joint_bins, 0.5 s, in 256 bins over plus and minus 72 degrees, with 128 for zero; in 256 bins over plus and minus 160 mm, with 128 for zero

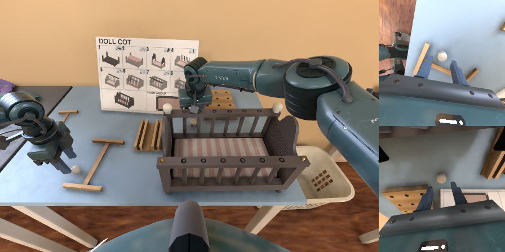R joints 90 -1 -115 45 -80 63 37, 627 -17 63, 21 3 -98, -17 99 -1, 43. L joints 89 72 -105 108 -96 75 -44, 407 364 60, 0 0 -100, 99 17 0, 44. Torso joints 321. Base. Head 0 45. Camera 111 0 511, 71 0 -71, 0 -100 0

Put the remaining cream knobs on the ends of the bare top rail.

120 125 126 121 126 123 126 100 121 124 126 123 123 120 129 102 128 128 128 128 128 128
